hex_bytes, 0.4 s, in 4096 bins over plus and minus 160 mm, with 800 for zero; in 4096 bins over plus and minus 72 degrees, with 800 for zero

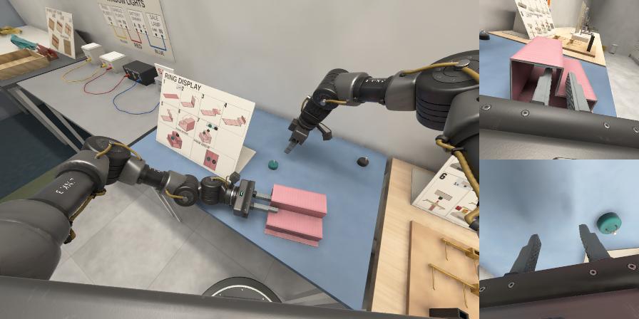R 205 525 523, -24 97 11, -42 0 -91, 60. L 109 520 254, 97 1 -25, -25 5 -97, 22. Base. Camera 1401, 0 76 65, 100 0 0

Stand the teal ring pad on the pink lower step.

7B78C38137FD83F7A27398167FA742800800800CC0800800800
